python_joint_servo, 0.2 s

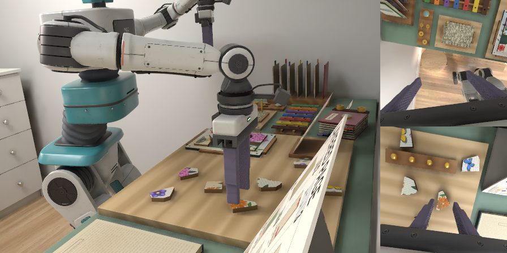R joints 96 64 -106 77 -85 81 31, 496 -463 860, 0 0 -100, -30 -95 0, 53. L joints 110 69 -83 114 -72 110 -132, 370 328 1054, 0 0 -100, 0 -100 0, 128. Torso joints 333. Base. Camera 518 -1116 1203, -16 94 -30, 99 15 -7
right.servo_j([1.674, 1.112, -1.846, 1.351, -1.480, 1.406, 0.534])
right.gripper.move(0.053)
left.servo_j([1.921, 1.210, -1.450, 1.988, -1.261, 1.923, -2.300])
left.gripper.move(0.128)
torso.move(0.333)
base.move(0.000, 0.000, 0.000)

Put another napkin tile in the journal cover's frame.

right.servo_j([1.656, 1.112, -1.850, 1.350, -1.490, 1.385, 0.547])
